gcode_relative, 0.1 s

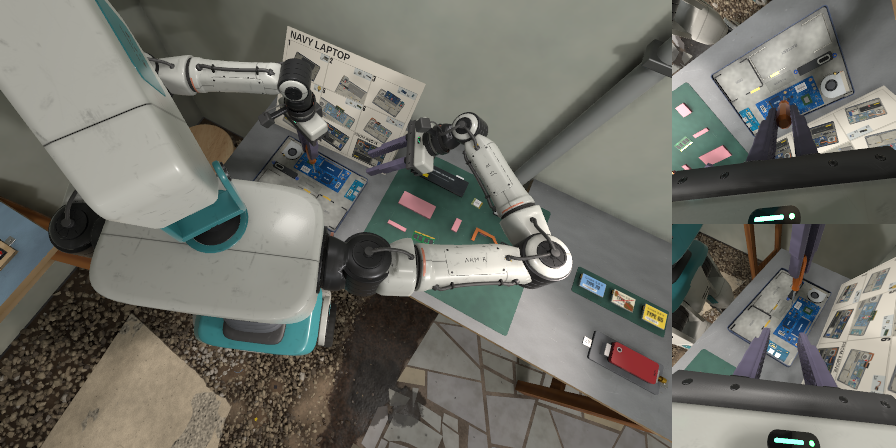R 376 -259 178, 0 71 -70, 100 0 0, 44. L 394 -86 170, 0 -7 -100, 69 72 -5, 20. Base. Camera -73 -191 940, 33 1 -95, 12 -99 3

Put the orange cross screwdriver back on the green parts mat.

T1 G91 G1 X-0.2 Y23.5 Z3.2
T2 G91 G1 X-2.1 Y15.8 Z-3.0 A-4.8 B1.3 C5.0 S9.6
